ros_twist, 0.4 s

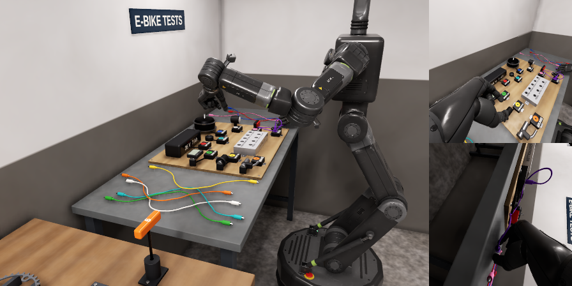R 347 -360 830, 75 -41 -51, 49 87 3, 11, tips 14 28 125, 15 65 126, 7 43 74, -10 41 66, -22 39 59. L 438 399 1113, -29 -49 -82, -87 50 1, 10, tips 15 -29 125, 15 -64 126, 6 -44 74, -10 -40 66, -21 -39 60. Base. Camera 21 1519 1421, 35 -87 -35, -93 -36 -2

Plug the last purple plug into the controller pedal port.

right_twist: {linear: {x: 0.000, y: 0.000, z: 0.000}, angular: {x: 0.00, y: 0.00, z: 0.00}}
right_gripper: {position: 0.004}
right_thumb: {thumb_x: 0.000, thumb_y: 0.014, thumb_z: 0.000}
right_index: {index_x: 0.002, index_y: -0.011, index_z: 0.000}
right_middle: {middle_x: 0.000, middle_y: 0.000, middle_z: 0.000}
right_ring: {ring_x: 0.000, ring_y: 0.000, ring_z: 0.000}
right_little: {little_x: 0.000, little_y: 0.000, little_z: 0.000}
left_twist: {linear: {x: -0.001, y: 0.001, z: 0.000}, angular: {x: 0.00, y: 0.00, z: 0.00}}
left_gripper: {position: 0.010}
left_thumb: {thumb_x: 0.000, thumb_y: 0.000, thumb_z: 0.000}
left_index: {index_x: 0.000, index_y: 0.000, index_z: 0.000}
left_middle: {middle_x: 0.000, middle_y: 0.000, middle_z: 0.000}
left_ring: {ring_x: 0.000, ring_y: 0.000, ring_z: 0.000}
left_little: {little_x: 0.000, little_y: 0.000, little_z: 0.000}
cmd_vel: {linear: {x: 0.000, y: 0.000}, angular: {z: 0.000}}
